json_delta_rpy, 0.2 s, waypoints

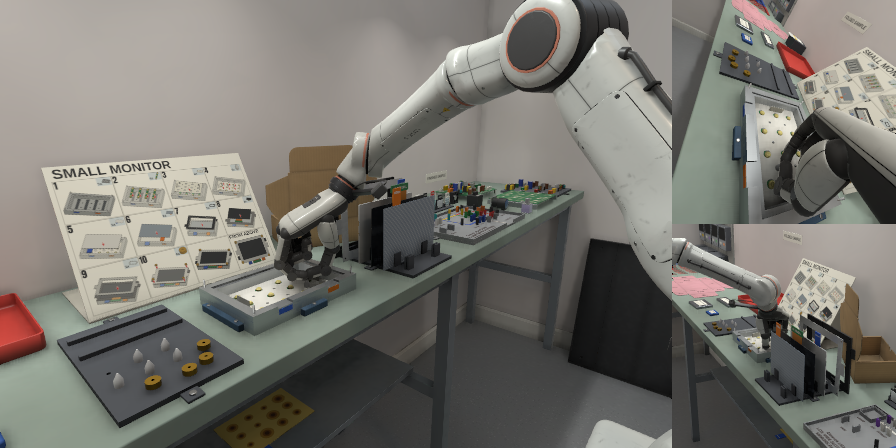R 700 -65 21, 2 2 -100, 56 83 3, 0, tips 24 59 150, 27 73 152, 9 64 89, -14 61 80, -31 60 72. Base. Camera 129 449 339, 66 -71 -25, -73 -68 -2

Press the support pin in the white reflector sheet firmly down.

{"arm": {"position": {"x": -0.4, "y": 0.1, "z": -2.8}, "rotation": {"roll": -0.2, "pitch": 0.3, "yaw": 0.1}, "thumb": {"thumb_x": 5.0, "thumb_y": 20.0, "thumb_z": -10.0}, "index": {"index_x": 4.0, "index_y": -17.0, "index_z": -9.0}, "middle": {"middle_x": 0.0, "middle_y": 0.0, "middle_z": 3.0}, "ring": {"ring_x": 0.0, "ring_y": -1.0, "ring_z": 2.0}, "little": {"little_x": 1.0, "little_y": -1.0, "little_z": 2.0}}, "base": {"forward": 0.0, "left": 0.1, "turn_left": 0.0}}
